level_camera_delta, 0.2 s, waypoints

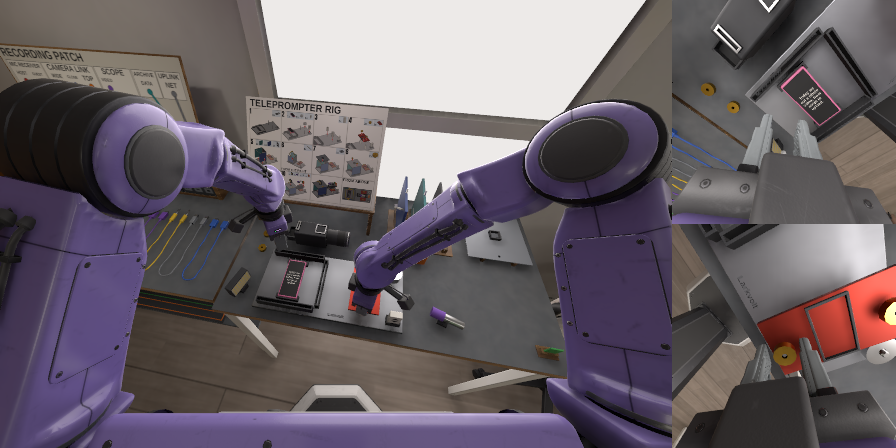R 76 642 242, -1 100 0, 39 0 92, 37. L -159 572 393, -1 100 -1, 43 0 -91, 29. Base. Head 0 52. Camera 1529, 0 78 62, 100 0 0

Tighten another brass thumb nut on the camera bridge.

R500500501500433500500 L500500500 B500500500
